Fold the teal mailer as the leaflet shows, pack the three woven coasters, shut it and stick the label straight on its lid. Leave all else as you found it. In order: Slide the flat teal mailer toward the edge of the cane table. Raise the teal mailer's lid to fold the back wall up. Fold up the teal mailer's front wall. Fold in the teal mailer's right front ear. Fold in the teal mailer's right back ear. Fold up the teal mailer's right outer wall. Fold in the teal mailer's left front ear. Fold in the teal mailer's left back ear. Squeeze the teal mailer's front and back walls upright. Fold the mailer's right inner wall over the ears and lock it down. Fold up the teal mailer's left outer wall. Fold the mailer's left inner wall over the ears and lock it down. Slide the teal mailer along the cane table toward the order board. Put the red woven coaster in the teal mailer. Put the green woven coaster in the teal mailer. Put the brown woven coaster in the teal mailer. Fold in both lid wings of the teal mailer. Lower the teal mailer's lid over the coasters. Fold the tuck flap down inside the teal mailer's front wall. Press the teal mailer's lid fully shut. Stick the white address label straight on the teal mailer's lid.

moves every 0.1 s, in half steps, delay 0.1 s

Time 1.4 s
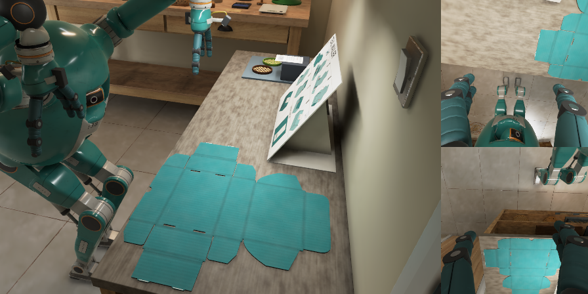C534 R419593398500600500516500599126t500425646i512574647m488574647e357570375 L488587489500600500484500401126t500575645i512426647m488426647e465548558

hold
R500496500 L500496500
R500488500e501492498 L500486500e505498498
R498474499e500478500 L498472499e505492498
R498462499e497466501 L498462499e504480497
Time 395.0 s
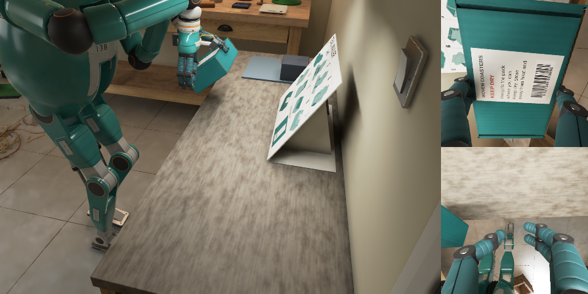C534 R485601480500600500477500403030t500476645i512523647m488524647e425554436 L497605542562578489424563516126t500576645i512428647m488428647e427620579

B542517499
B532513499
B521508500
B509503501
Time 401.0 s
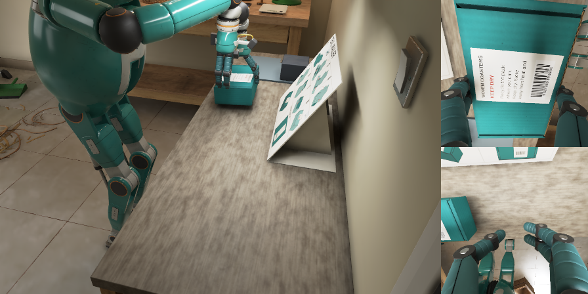C534 R507601483500600500477500403030t500476645i512523647m488524647e447554439 L521625547503600502402503520126t500575645i512428646m488428647e496570619

L500516500503500506500
L500508500
L502500501500500500500
L500500500
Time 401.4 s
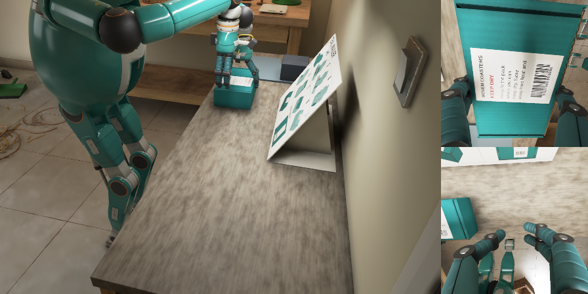C534 R507601483500600500477500403030t500476645i512523647m488524647e447554439 L520628547499600504402498520126t500575645i512428646m488428647e496571616

Li500520505m500526506
hold
L500500500
L500502500
L500506500
L500508500
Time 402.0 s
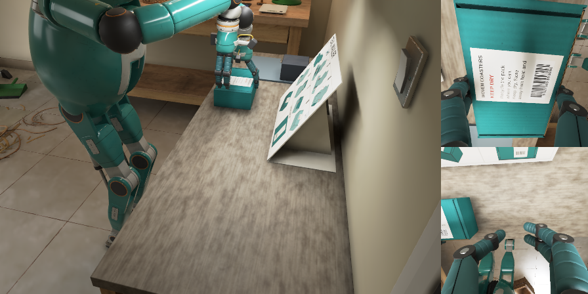C534 R507601483500600500477500403030t500476645i512523647m488524647e447554439 L521628547499600504402498520126t500575645i512428646m488428647e496572616

L500510500
L500508500
L500508500
L499512502
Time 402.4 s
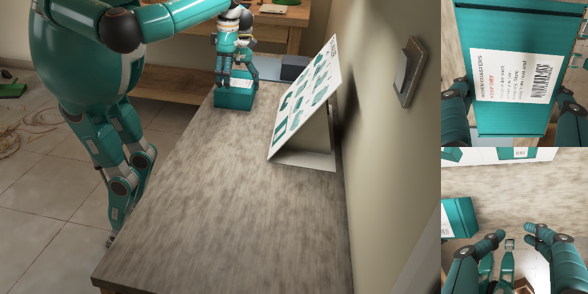C534 R507601483500600500477500403030t500476645i512523647m488524647e447554439 L521630547499600504402498520126t500575645i512427646m488428646e496572616

L500498500
hold
L500500500
hold
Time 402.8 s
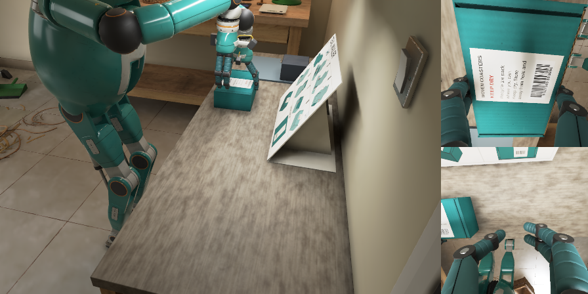C534 R507601483500600500477500403030t500476645i512523647m488524647e447554439 L521630547498600504402497520126t500575645i512427646m488427646e496572616

hold
hold
Lt500476506i500513504m500518505
L497500501t500495502i500503501m500504501
Lt500501500i500499500m500499500
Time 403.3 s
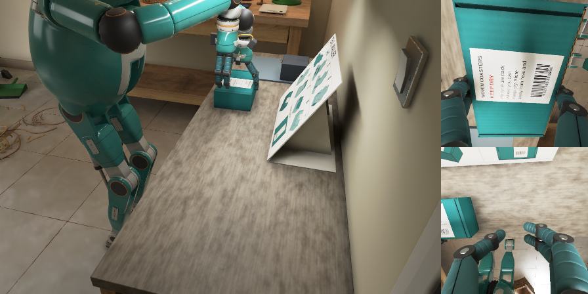C534 R507601483500600500477500403030t500476645i512523647m488524647e447554439 L521630547498600504402498520126t500575645i512427646m488427646e496572616

Lt500502499i500498500m500498500
Lt500502498i500497499m500497499
Lt500504498i500495498m500496498
Lt500513492i500487492m500487491
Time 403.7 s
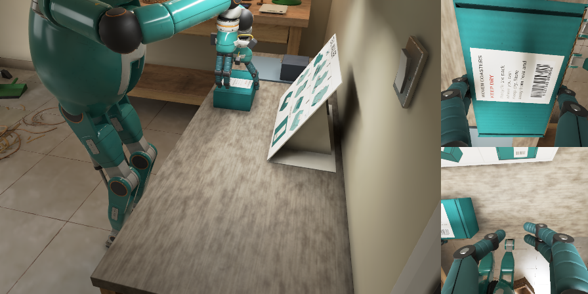C534 R507601483500600500477500403030t500476645i512523647m488524647e447554439 L520630547499600504402498520126t500578644i512424645m488424646e496572616

Lt500510493m500489492
Li500493494
Li500498498m500497498
hold
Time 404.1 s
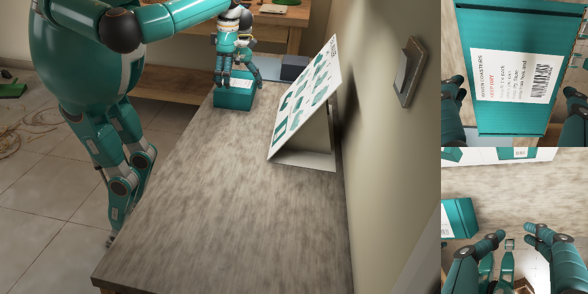C534 R507601482500600500477500403030t500476645i512523647m488524647e447554439 L520630547499600504402498520126t500588637i512413638m488413638e496572616

hold
R504500509 L502502505496500503500
R517504536 L505502521485500503500
R529508565 L508500536473500504500
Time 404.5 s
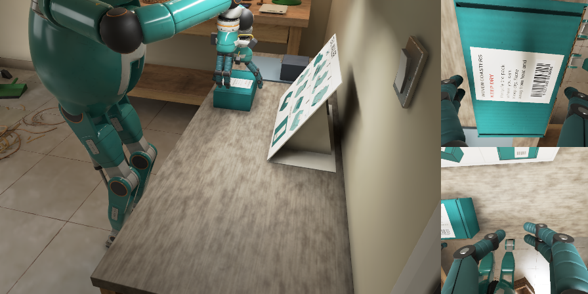C534 R509601485500600500477500403030t500476645i512523647m488524647e450554441 L521630549497600499402498520126t500589636i512412638m488412638e495573620

R535510578 L510500541468500505500
R535510578 L508500540467500507500
R535510575 L506500540467500507500
R533508574 L508500540468500505500
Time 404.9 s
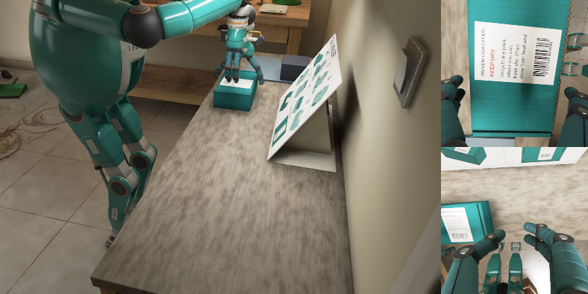C534 R516603502500600500477500403030t500476645i512523647m488524647e459555454 L522630557493597475402498521126t500589636i512412638m488412638e490577637

R533508574 L508500540468500505500
R535510575500498500500 L508502540468500505500
R535512575 L508502540468500505500
R532514576 L508502536472500505500t500496503i500505504m500505504
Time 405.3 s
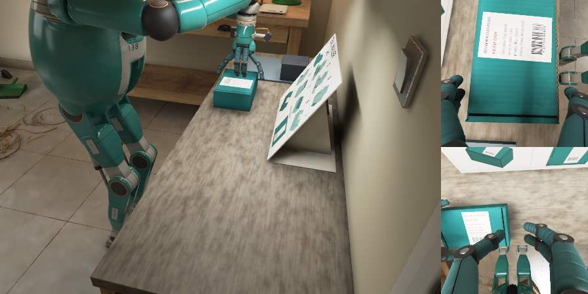C534 R524605518500600500478500402030t500476645i512523647m488524647e466555470 L524629565489588453402500521126t500589636i512412638m488412638e482580650

R528522574 L505500521483500502500t500490507i500511507m500511507
R527530573 Lt500490507i500512508m500512508
R521544566 Lt500489507i500512506m500512506
R514554558500500500500 Lt500490504i500512503m500512503
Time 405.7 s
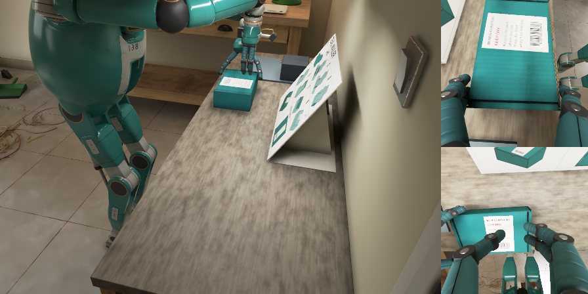C534 R529612533500600500478500402030t500476645i512523647m488524647e470556488 L525629568489584446402501521126t500579643i512424646m488422645e479582653

R509564546 Lt500499500i500512501m500499499
R506564531 Lt500498501i500500501m500500501
R504544514 Lt500492503i500503502m500504502
R501524503 Lt500486505i500507504m500511504
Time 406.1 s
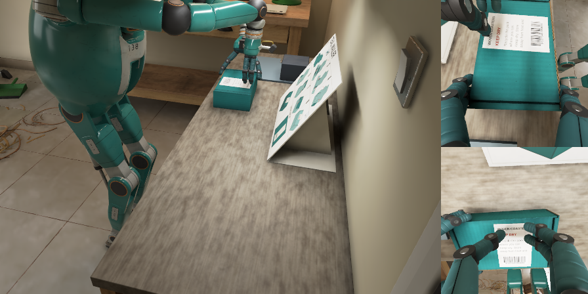C534 R531623540500600499478499402030t500476645i512523647m488524647e470560497 L525629568489584447402500521126t500580643i512426646m488423645e480582653

R500514500 Lt500486505i500510504m500511504
R500512500 Lt500482507i500515504m500515505
hold
R499510502 Li500515503m500513504
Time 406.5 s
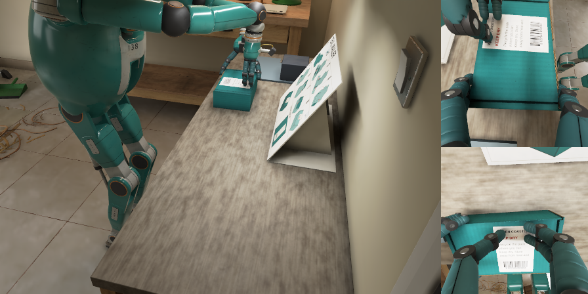C534 R531625540500600499478499402030t500476645i512523646m488523646e469562498 L525629568489584447402500521126t500578644i512427647m488426645e480582653

hold
Rm500499500 L500502500500500500500
R496510503
R482508504
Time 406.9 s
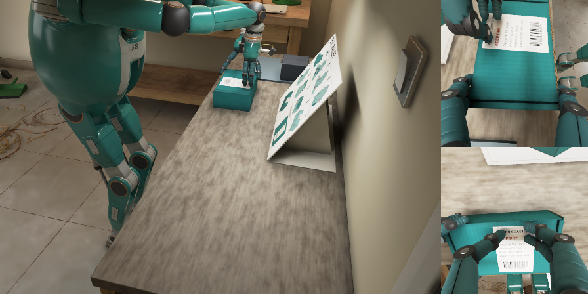C534 R531625540500600499478499402030t500476645i512523646m488523646e470562498 L525629568488584447402500522126t500578644i512428646m488426645e480582653

R467508507t500499501m500499501
R460508508i500501501
R460508508m500501501
R460508508
